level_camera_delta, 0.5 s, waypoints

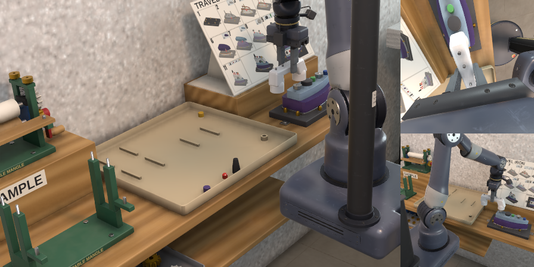R 197 676 1784, 0 100 0, 75 0 -66, 30. Base. Camera 850, -3 44 90, 100 8 0

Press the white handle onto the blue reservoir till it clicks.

R566494577500504499488 B500500500
